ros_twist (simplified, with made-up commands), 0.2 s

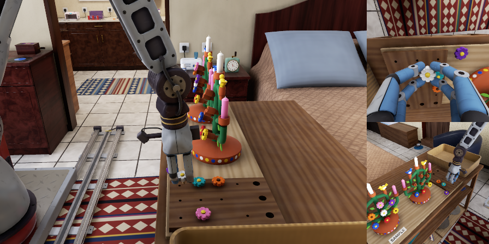R 667 166 86, 11 7 -99, 0 100 7, 9, tips 19 -13 145, 18 12 145, -18 12 145, -18 -13 145. Base. Camera 652 -433 512, 3 90 -42, 100 -4 -1

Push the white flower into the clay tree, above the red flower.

twist: {linear: {x: 0.032, y: 0.117, z: 0.057}, angular: {x: 0.33, y: -0.62, z: -0.08}}
gripper: {position: 0.000}
thumb: {thumb_x: 0.000, thumb_y: 0.000, thumb_z: 0.000}
index: {index_x: 0.000, index_y: 0.000, index_z: 0.000}
middle: {middle_x: 0.000, middle_y: 0.000, middle_z: 0.000}
ring: {ring_x: 0.000, ring_y: 0.000, ring_z: 0.000}
cmd_vel: {linear: {x: 0.000, y: 0.000}, angular: {z: 0.00}}
